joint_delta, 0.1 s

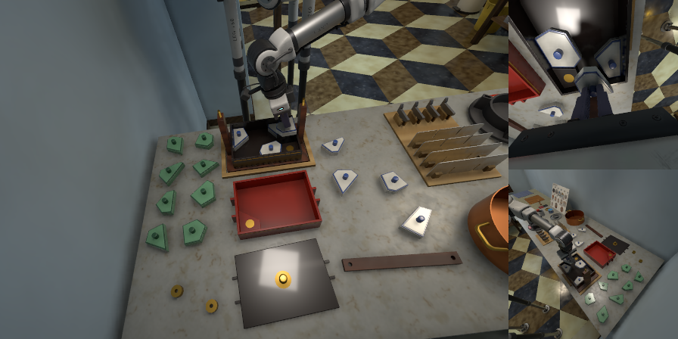R joints -49 104 100 126 88 88 14, 619 -24 110, 0 27 -96, -100 0 0, 14. Torso joints 661. Base. Camera 1134 -131 623, -56 -2 -83, 10 99 -9

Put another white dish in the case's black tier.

R506491522496519488497486 T504
